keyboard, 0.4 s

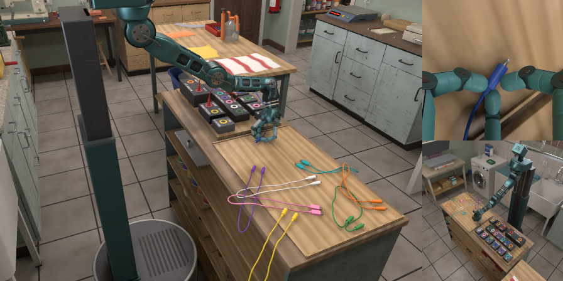R 221 825 1285, -39 89 -23, -83 -23 51, 14, tips 0 -15 137, 16 9 136, -10 6 137. Base. Camera 1717, 1 54 84, 100 -1 0

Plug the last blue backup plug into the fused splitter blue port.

> r4 x8 thumb 0 2 -2 index -2 -1 -1 middle 1 -1 -1
